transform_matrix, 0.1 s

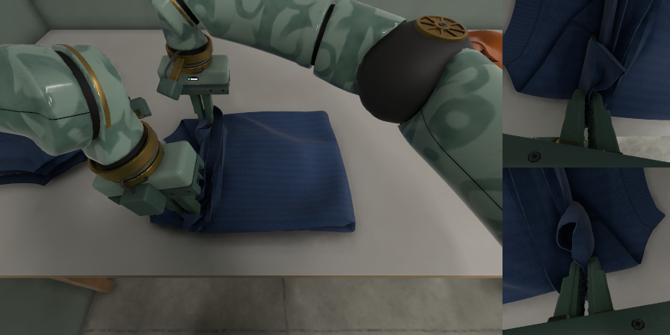R 595 93 842, 4 0 -100, 0 100 0, 6. L 387 95 845, 1 -25 -97, 0 -97 25, 6. Base. Head 0 54. Camera 234 0 1165, 58 0 -81, 0 -100 0
right matrix: -0.999 -0.004 0.043 0.595 -0.004 1.000 -0.005 0.093 -0.043 -0.005 -0.999 0.842; gripper: 0.006
left matrix: 1.000 -0.001 0.005 0.387 0.000 -0.969 -0.246 0.095 0.005 0.246 -0.969 0.845; gripper: 0.006
base: 0.000 0.000 0.000
head: -0.001 0.948

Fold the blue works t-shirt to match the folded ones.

right matrix: -0.999 -0.004 0.043 0.596 -0.004 1.000 -0.004 0.094 -0.043 -0.005 -0.999 0.842; gripper: 0.003
left matrix: 1.000 -0.001 0.004 0.388 0.001 -0.965 -0.263 0.096 0.004 0.263 -0.965 0.845; gripper: 0.004
head: -0.001 0.950
